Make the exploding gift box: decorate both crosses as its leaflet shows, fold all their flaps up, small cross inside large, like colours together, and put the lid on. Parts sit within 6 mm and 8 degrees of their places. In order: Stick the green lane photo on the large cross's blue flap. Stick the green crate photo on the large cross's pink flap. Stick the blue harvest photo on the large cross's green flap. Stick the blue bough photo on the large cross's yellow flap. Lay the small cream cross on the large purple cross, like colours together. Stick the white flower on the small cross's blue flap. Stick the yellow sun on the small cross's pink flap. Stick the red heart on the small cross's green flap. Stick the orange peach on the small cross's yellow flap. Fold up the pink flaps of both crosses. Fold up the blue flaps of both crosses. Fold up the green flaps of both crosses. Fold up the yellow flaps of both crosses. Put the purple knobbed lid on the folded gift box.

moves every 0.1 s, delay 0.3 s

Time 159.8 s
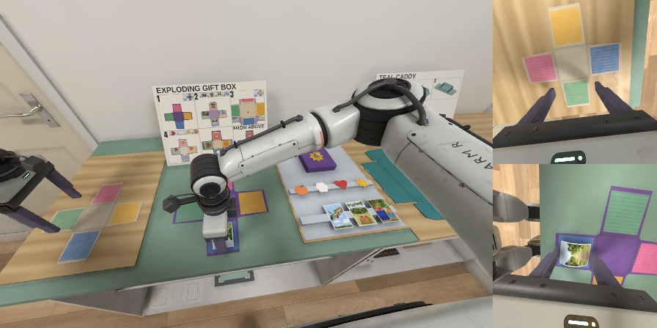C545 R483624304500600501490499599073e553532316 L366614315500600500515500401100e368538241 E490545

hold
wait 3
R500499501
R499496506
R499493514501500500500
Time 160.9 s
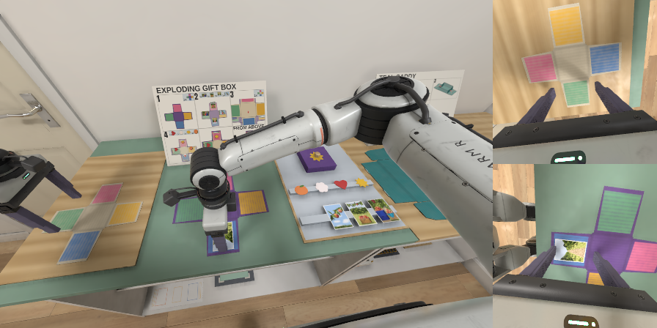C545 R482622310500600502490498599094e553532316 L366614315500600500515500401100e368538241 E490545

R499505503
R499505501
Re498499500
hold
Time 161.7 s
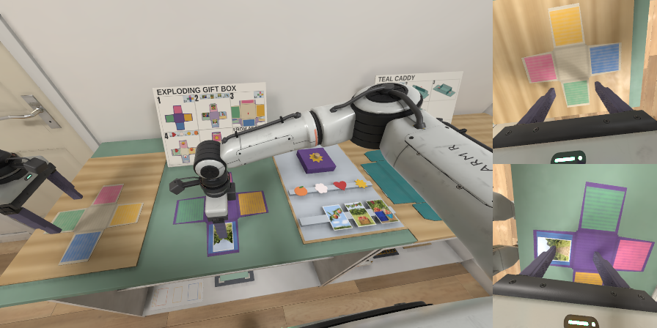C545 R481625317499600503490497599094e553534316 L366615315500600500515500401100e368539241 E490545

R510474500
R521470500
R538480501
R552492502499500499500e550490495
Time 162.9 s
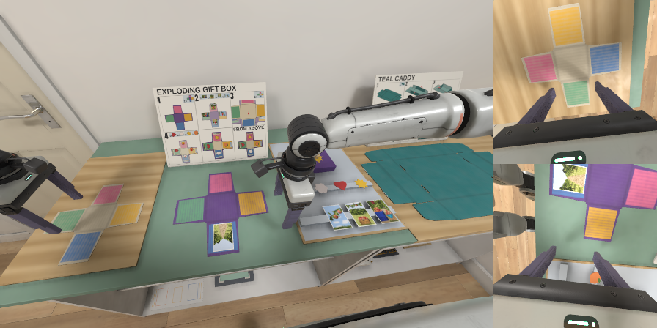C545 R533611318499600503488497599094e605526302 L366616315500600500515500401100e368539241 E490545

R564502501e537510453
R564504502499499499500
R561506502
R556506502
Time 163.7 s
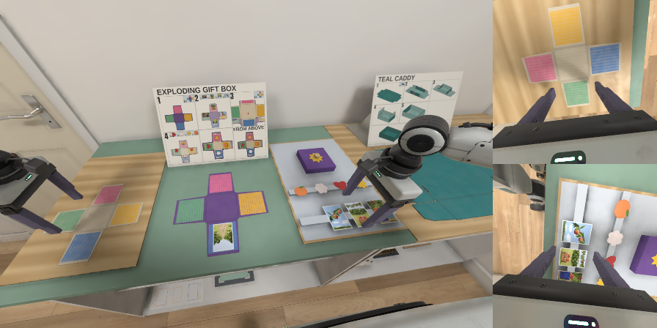C545 R585614320499600501487499599094e634535263 L366616315500600500515500401100e368539241 E490545

R500500501500500499500
hold
R500502500
R500509501
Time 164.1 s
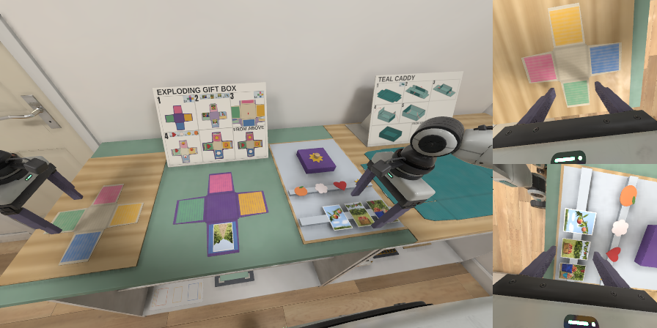C545 R588614320500600501487499599094e634535262 L366616315500600500515500401100e368539241 E490545

R500516501499499500500
R500518501
R500516501
R500509500
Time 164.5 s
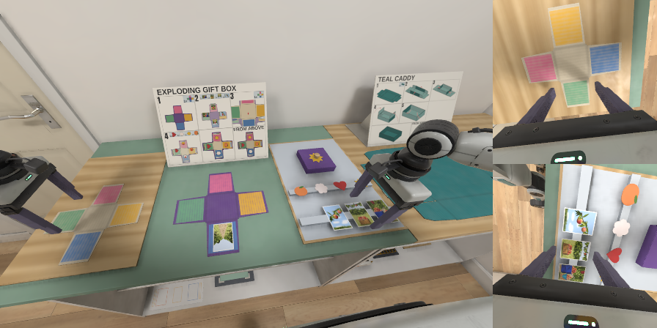C545 R588618320500600500486500599094e634535263 L366616315500600500515500401100e368539241 E490545

R501503500
hold
R500500500500500499500
hold
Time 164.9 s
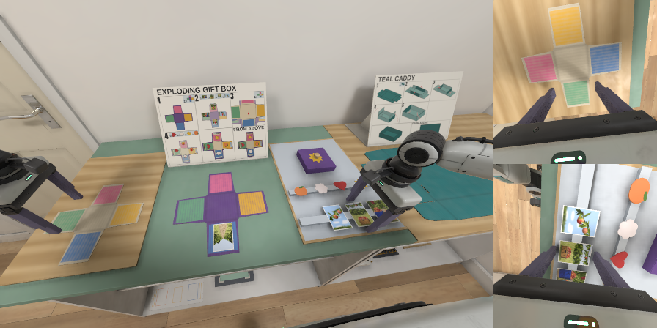C545 R588622321500600500486500599094e634536264 L366616315500600500515500401100e368539241 E490545

hold
R500500500500500500482
hold
hold
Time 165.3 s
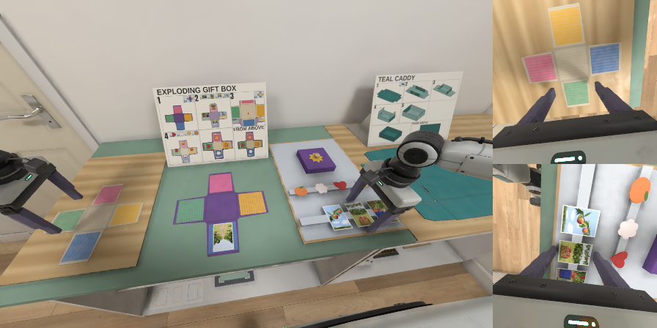C545 R588622321501600500486500599094e633535265 L366616315500600500515500401100e368539241 E490545

hold
hold
hold
hold
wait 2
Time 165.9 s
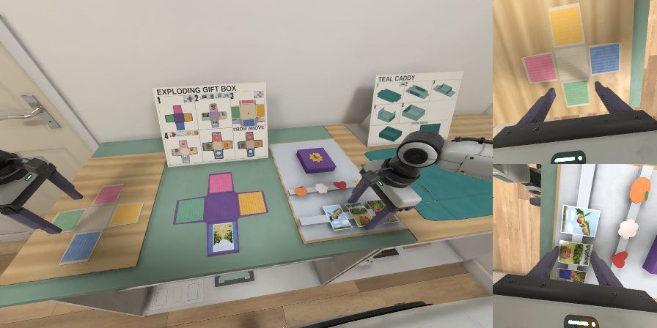C545 R588622321501600500486500599076e633535265 L366616315500600500515500401100e368539241 E490545

hold
hold
hold
hold
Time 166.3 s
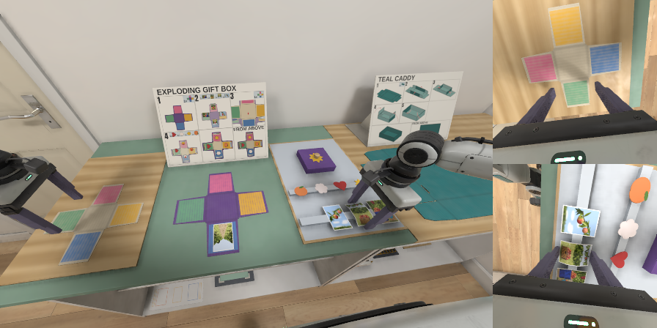C545 R588622321501600500486500599076e633535265 L366616315500600500515500401100e368539241 E490545

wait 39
R500497500
R500493500
R498488500
R494485502
R481488506
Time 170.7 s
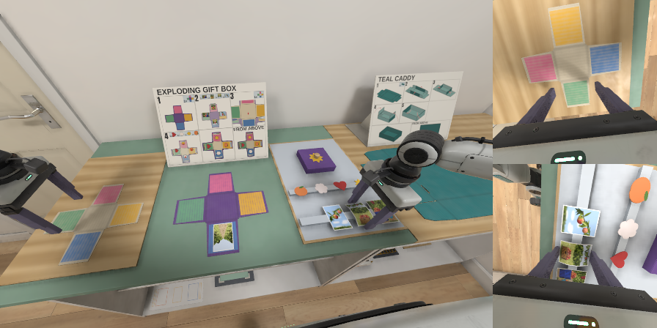C545 R588621320501600500486500599076e634535264 L366616315500600500515500401100e368539241 E490545

R466492510
R454495514e480486541
R447497516
R445497518
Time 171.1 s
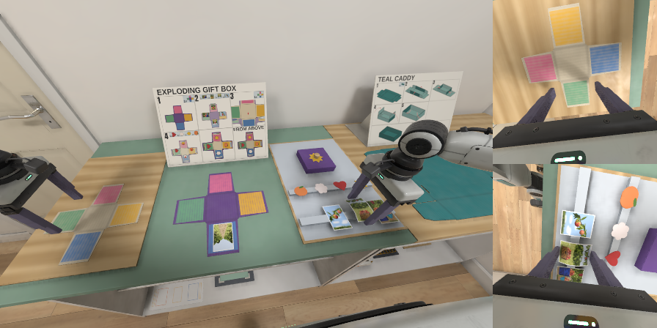C545 R582616322501600500486500599076e631534271 L366615315500600500515500401100e368539241 E490545

R443499517500500501500
R443499517
R443498517
R443498517e453494534
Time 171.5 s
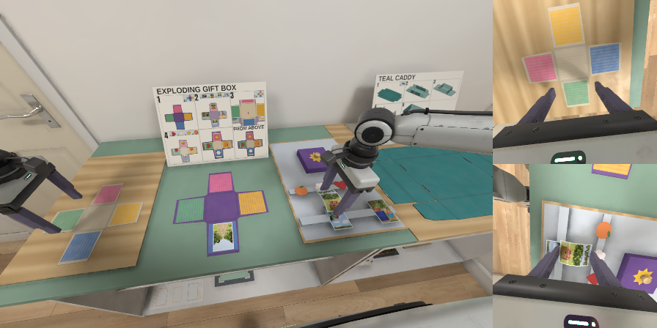C545 R559614329502600500486501599076e616528292 L366615315500600500515500401100e368538241 E490545

R444499517
R444498518
R444499517
R443501517
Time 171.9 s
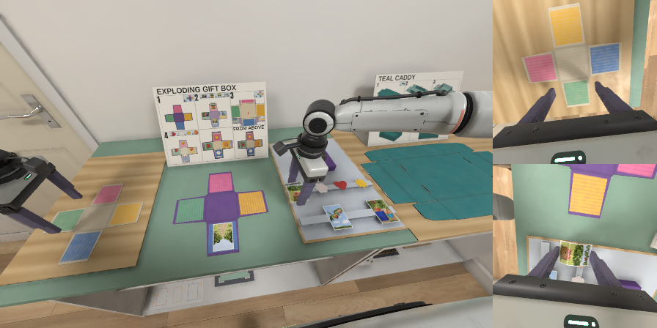C545 R533614337501600499486501599076e595526308 L366615315500600500515500401100e368539241 E490545

R444503518e446505512
R445507517e443508508
R445509518e441512503
R448509517e441513498
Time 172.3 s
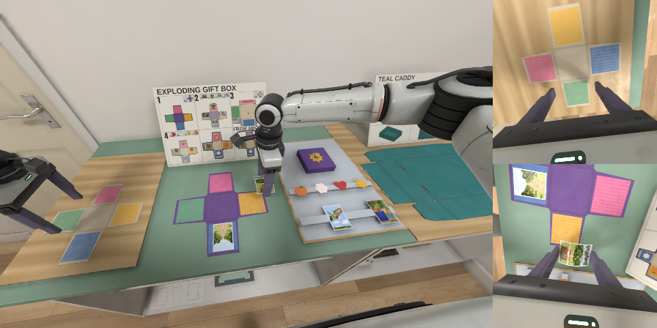C545 R507614344501600499486501599076e570529315 L366615315500600500515500401100e368539241 E490545

R453508516
R466506512
R480504507
R492502505
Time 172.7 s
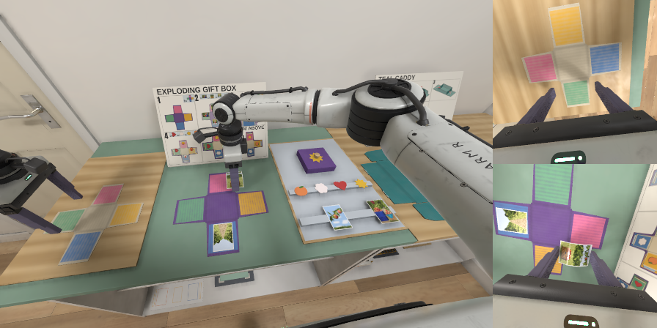C545 R483617351501600499486502599076e543535314 L366615315500600500515500401100e368539241 E490545

hold
hold
R500499501
hold
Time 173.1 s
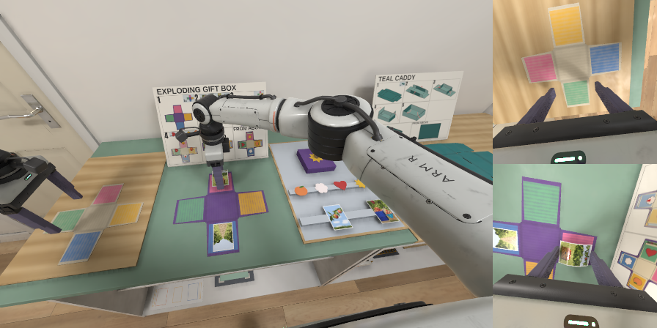C545 R475619353501600499486501599076e535537312 L366615315500600500515500401100e368539241 E490545

R500501500
R500507501
R499512502500500501500
R499513502
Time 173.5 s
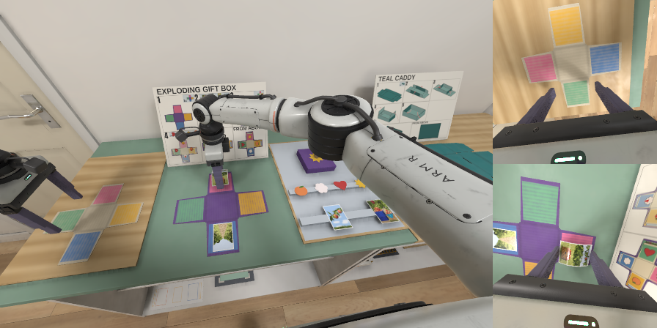C545 R475619354501600500486500599076e536537312 L366615315500600500515500401100e368539241 E490545

R499512501
R499507500
R500502500501500500500
hold
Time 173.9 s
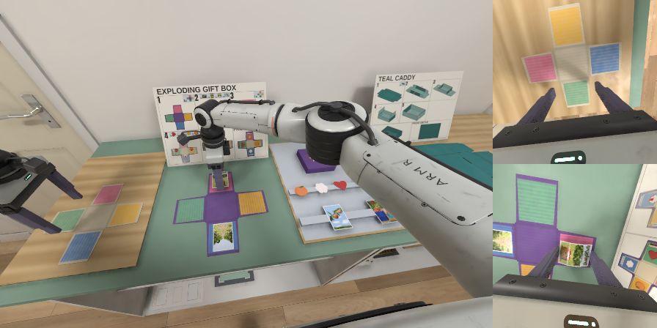C545 R475623354500600500486500599076e534541312 L366615315500600500515500401100e368539241 E490545

R500500500
R500500500500500500518
hold
hold
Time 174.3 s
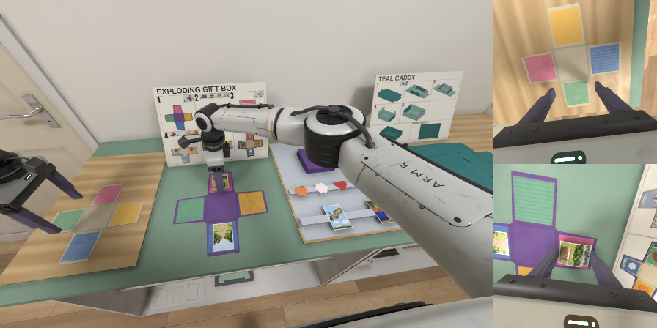C545 R475625354500600501486499599076e535541312 L366615315500600500515500401100e368539241 E490545

hold
hold
hold
R500499499
R501496494499500500500
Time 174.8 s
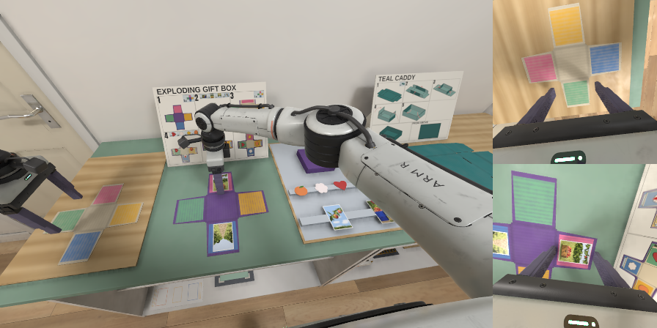C545 R475625354500600501486499599094e535541312 L366615315500600500515500401100e368539241 E490545

R502494487
R504495476498500500500
R505498468497500500500e517490506
R504502476
R501504488
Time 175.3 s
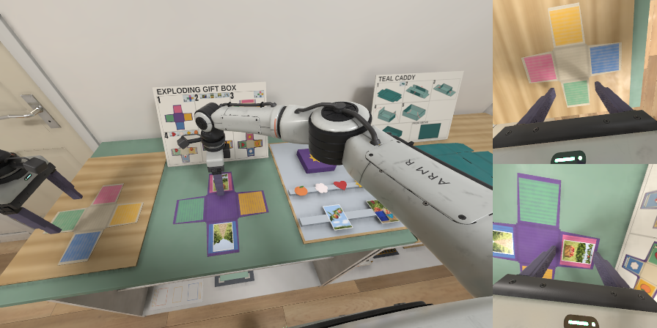C545 R475623350500600500486500599094e540539313 L366615315500600500515500401100e368539241 E490545

R501506496
R500506499499500499500
hold
hold
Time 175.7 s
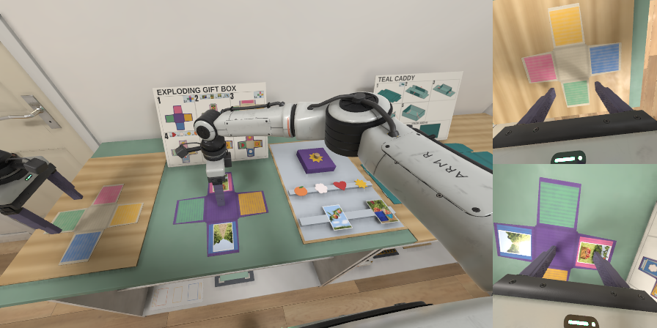C545 R477624341500600498486502599094e544537314 L366616315500600500515500401100e368539241 E490545

hold
R500493500
R502483500
R508473499
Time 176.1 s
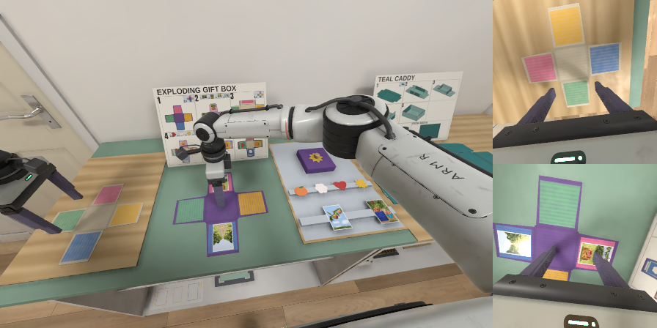C545 R477625341501600497486503599094e543538314 L366616315500600500515500401100e368539241 E490545

R518470497
R535479495e539483504
R551492493e552487502
R559499492500500500500e558491498
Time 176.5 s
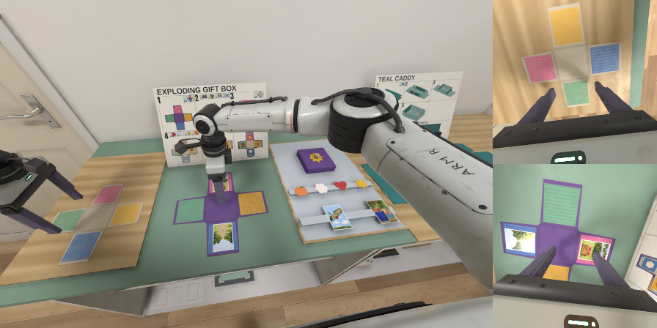C545 R479616341501600497486503599094e549532315 L366616315500600500515500401100e368539241 E490545

R561499491e559494493
R562498491e560494487
R562499491e556496483
R562499491e555497478
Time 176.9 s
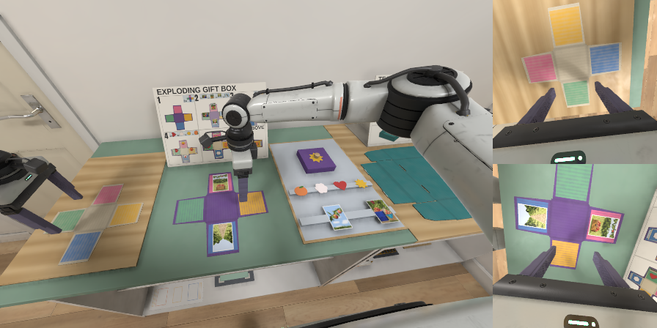C545 R502612338500600498486502599094e574527314 L366615315500600500515500401100e368539241 E490545

R563500491500500499500e554500473
R562499491e551502469
R562499491e546502466
R562499491e543503462
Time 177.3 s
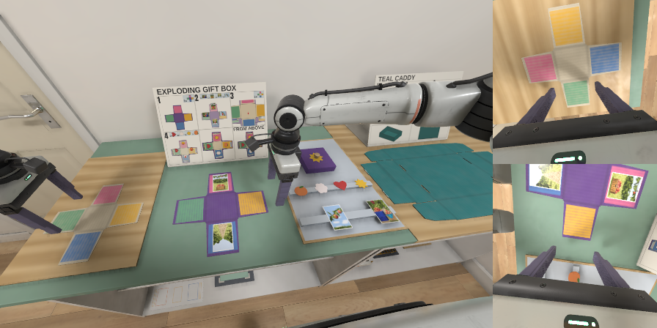C545 R529611334500600499486501599094e600526305 L366615315500600500515500401100e368539241 E490545

R562499491500500500500e541506457
R562500491
R562502491500500499500
R561504491
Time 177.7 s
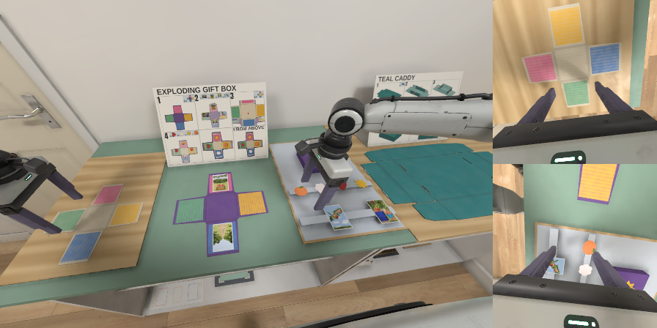C545 R557611330500600499486501599094e620528287 L366615315500600500515500401100e368539241 E490545

R561505492
R559506491500500499500
R554505492
R539503494
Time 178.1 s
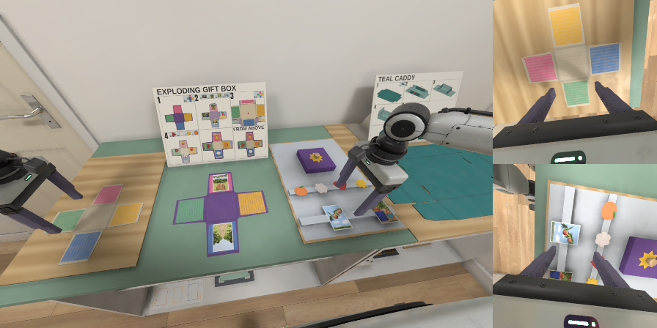C545 R584612327499600499485500599094e632533267 L366615315500600500515500401100e368539241 E490545

R524502497
R512501499
hold
hold
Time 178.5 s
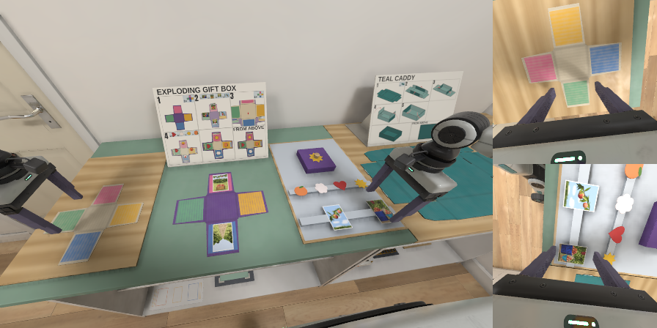C545 R605614324499600500485500599094e636536256 L366615315500600500515500401100e368539241 E490545

hold
hold
R500509500501501500500
R500517500
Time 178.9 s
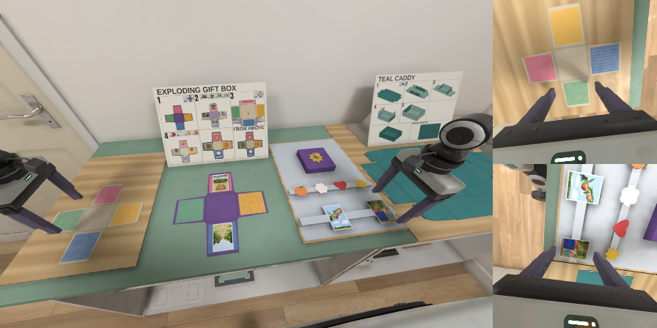C545 R607614324500600500486500599094e636537255 L366615315500600500515500401100e368539241 E490545

R500518499
R500516500
R500510500
hold
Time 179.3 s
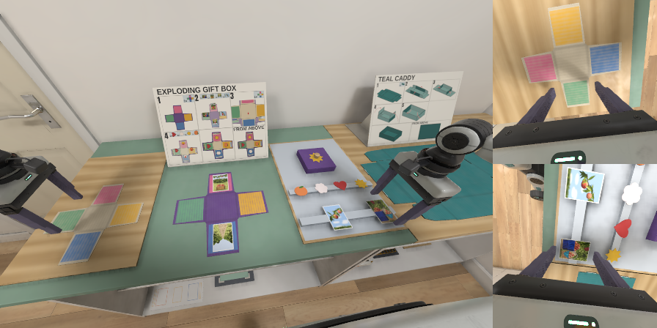C545 R607619323500600500486500599094e636537256 L366615315500600500515500401100e368539241 E490545

hold
hold
R500500500500500499482
hold
hold
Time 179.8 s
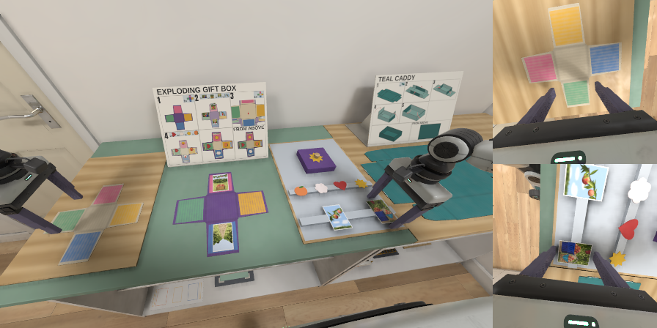C545 R607622323500600500486500599094e636537256 L366615315500600500515500401100e368539241 E490545

hold
hold
hold
hold
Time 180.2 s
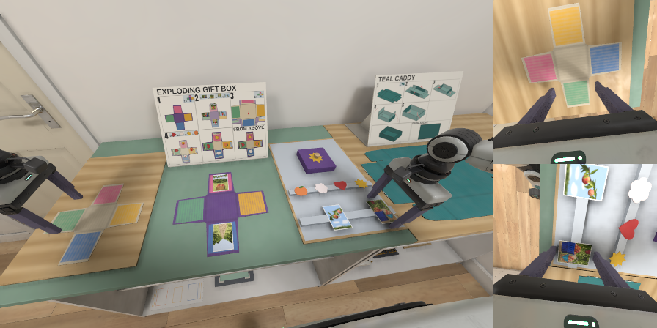C545 R607622323501600500486500599082e636537257 L366615315500600500515500401100e368539241 E490545

R500499500500500500497
hold
R500500500500500501508
hold
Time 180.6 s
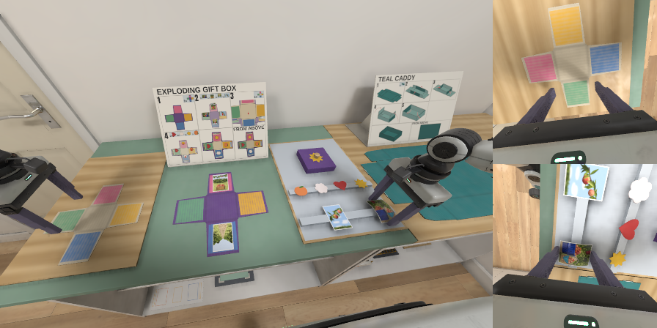C545 R607622323501600500486500599078e636537257 L366615315500600500515500401100e368539241 E490545

hold
hold
hold
R500497499
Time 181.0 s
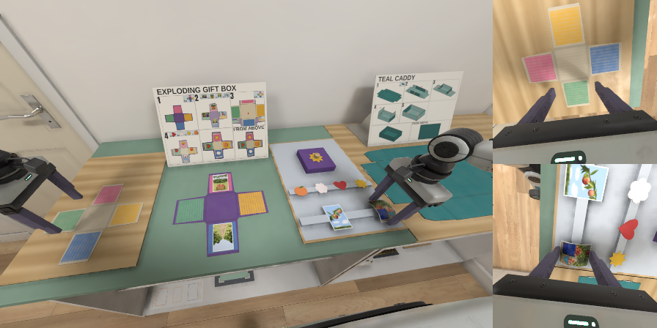C545 R607622323500600500486500599076e636537256 L366615315500600500515500401100e368539241 E490545

R500493499
R498488500500499500500
R493484500500497500500
R477487500500493500500
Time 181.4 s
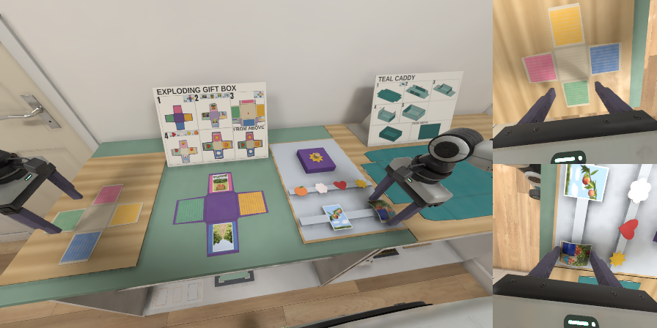C545 R607621323500600500486500599076e636537256 L366615315500600500515500401100e368539241 E490545

R461492501500489500500
R448496501499485499500
R440498502499483500500
R437499502500482501500
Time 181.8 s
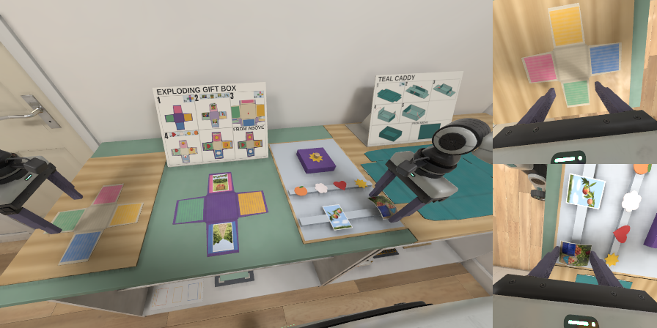C545 R600615323500600501479499598076e635536259 L366615315500600500515500401100e368539241 E490545

R437499501500481501500e477489544
R438498501500481500500e473490546
R438498502500482500500e467493546
R437499501500482501500e461494545
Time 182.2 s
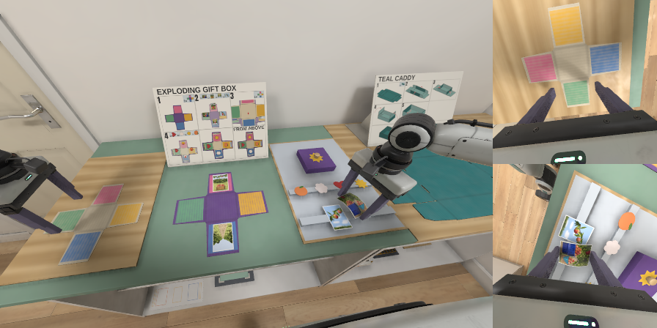C545 R573615324500600500454500589076e627532278 L366615315500600500515500401100e368539241 E490545

R438498501500482501500e458493541
R438498501500482501500
R437499502500482501500
R437499501500482501500
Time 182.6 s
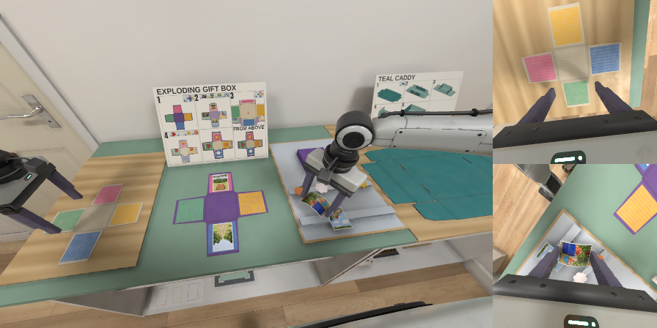C545 R545614324501600500430501572076e610529298 L366615315500600500515500401100e368539241 E490545

R438498501500482501500
R438499501500482501500e443501520
R438500502501481501500e441501515
R438503502501481501500e443503509
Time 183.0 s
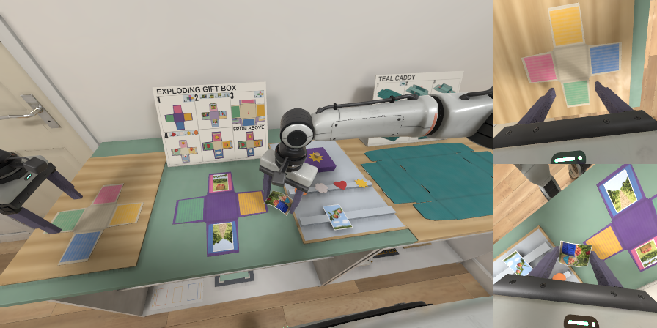C545 R518613324501600500413501549076e585529312 L366615315500600500515500401100e368539241 E490545

R438506502500482501500e443507504
R438506503501482501500
R439507503501482501500
R441508502501483501500
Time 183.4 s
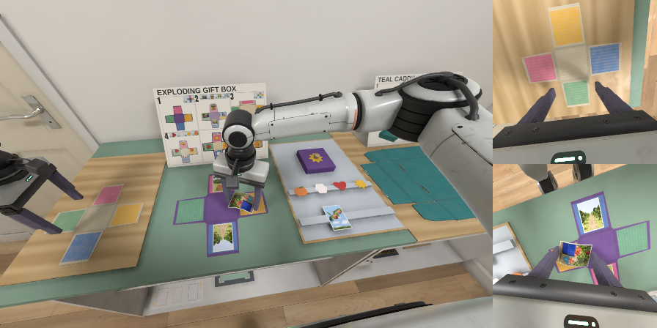C545 R490614324501600499403501523076e558531316 L366615315500600500515500401100e368538241 E490545

R446506503501484501500
R460505503501488501500
R476503503501493501500e476501489
R490501503501497501500e490499495
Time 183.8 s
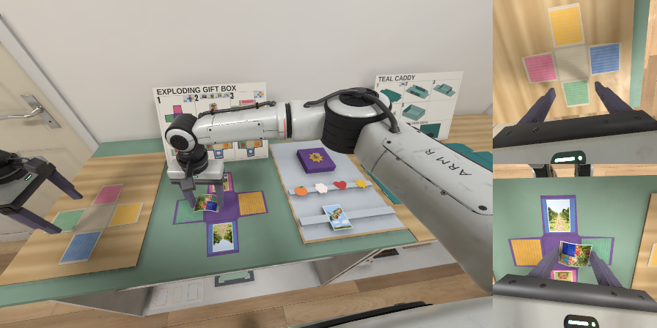C545 R463617324501600499400501496076e532537311 L366615315500600500515500401100e368539241 E490545

hold
R500501501
hold
hold
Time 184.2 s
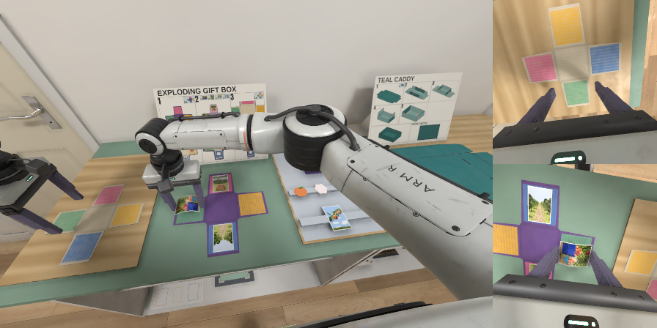C545 R453620325501600499401501486076e525539308 L366617315500600500515500401100e368539241 E490545

hold
R501507501 Le499506499
R500514501501499500500
R500515500
R500512500
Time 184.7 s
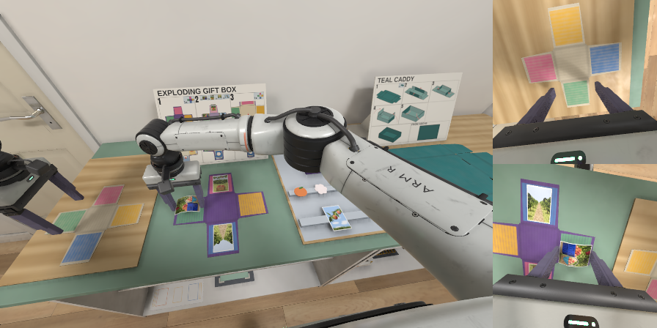C545 R453619325500600500401500486076e525540308 L366616315500600500515500401100e368540241 E490545

R500509500
hold
hold
hold
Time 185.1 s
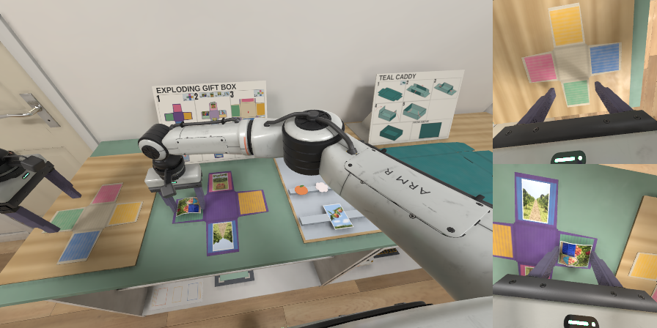C545 R453623325500600501401500485076e525542307 L366614315500600500515500401100e368538241 E490545

R500500500500500501518
R500500500
hold
hold
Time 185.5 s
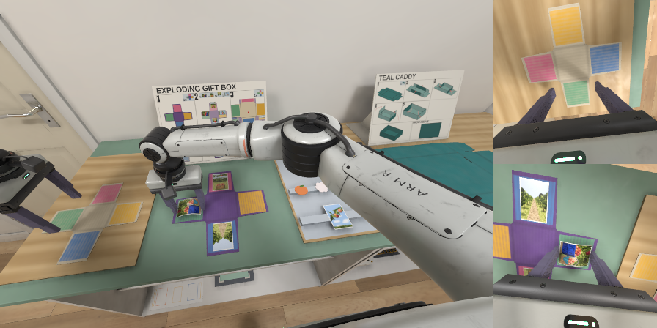C545 R453624325500600501401500485076e525542308 L366614315500600500515500401100e368538241 E490545

hold
hold
R501499500
R506496501500500499500
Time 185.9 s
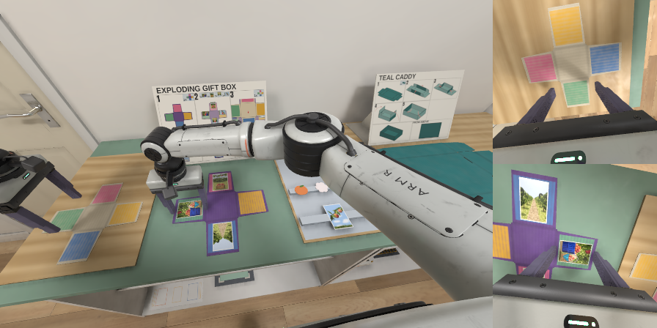C545 R453624325499600501401500485094e525542308 L366614315500600500515500401100e368538241 E490545

R514493502
R525495504500500498500
R532499506500500497500e523494510
R524502504e516496507
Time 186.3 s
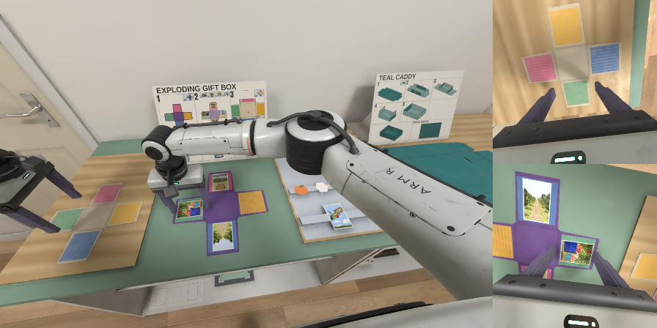C545 R456622326500600501401500485094e528541309 L366614315500600500515500401100e368538241 E490545

R511504502e508499503
R504506500
R501505500
R500503500
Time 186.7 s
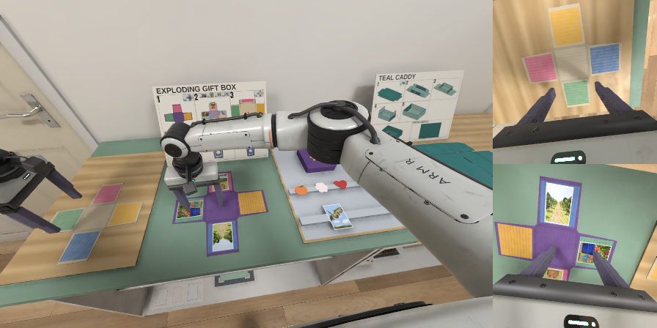C545 R466623327503600501401503485094e536539312 L366615315500600500515500401100e368538241 E490545

hold
hold
R500493500 L500510500
R501483500500501499500 L501519499
R508473499500504499500 L501521499
